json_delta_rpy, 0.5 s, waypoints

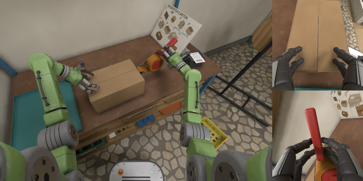R 765 -181 224, 89 45 0, 22 -42 -88, 16, tips 17 -16 146, 18 16 146, -18 22 146, -18 -10 145. L 550 246 169, 27 -51 -82, -89 -46 0, 86, tips 18 51 147, 18 -51 147, -18 -48 146, -18 53 146. Base. Head 0 55. Camera 103 -3 727, 57 0 -82, 0 -100 0

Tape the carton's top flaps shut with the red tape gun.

{"right": {"position": {"x": 0.8, "y": 3.2, "z": 12.4}, "rotation": {"roll": 1.1, "pitch": 0.8, "yaw": 0.1}, "grip": 0.01, "thumb": {"thumb_x": 1.4, "thumb_y": 22.6, "thumb_z": -11.2}, "index": {"index_x": -0.5, "index_y": -28.4, "index_z": -15.0}, "middle": {"middle_x": 0.0, "middle_y": -37.6, "middle_z": -19.1}, "ring": {"ring_x": 0.0, "ring_y": 22.9, "ring_z": -12.9}}, "left": {"position": {"x": -0.7, "y": -0.1, "z": -10.9}, "rotation": {"roll": 0.1, "pitch": 0.3, "yaw": -0.5}, "grip": 0.69, "thumb": {"thumb_x": 0.0, "thumb_y": 0.2, "thumb_z": 0.0}, "index": {"index_x": 0.0, "index_y": -0.4, "index_z": 0.0}, "middle": {"middle_x": 0.0, "middle_y": -8.4, "middle_z": 0.5}, "ring": {"ring_x": 0.0, "ring_y": -8.1, "ring_z": 1.5}}, "base": {"forward": 0.1, "left": 0.0, "turn_left": 0.0}}
